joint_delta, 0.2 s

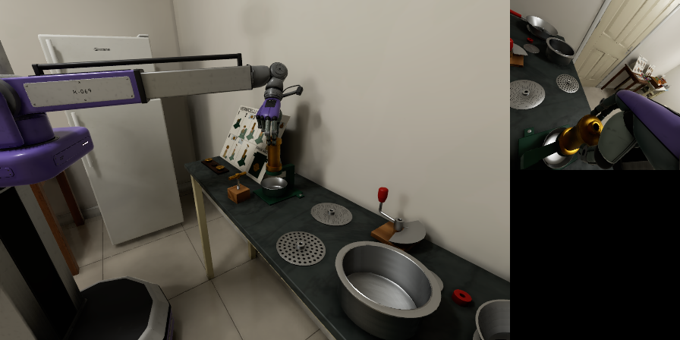R joints -5 92 316 -32 -111 118, 805 -31 221, 1 0 -100, -49 -87 0, 50, tips 15 15 122, 24 80 123, 6 79 123, -9 28 64, -18 31 56. Torso joints 698. Base. Camera 594 -784 447, 17 90 -40, 98 -20 -3

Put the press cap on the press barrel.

R500499500498501490501t501498500i500502500m500502500r501500501l501500501 B500500500
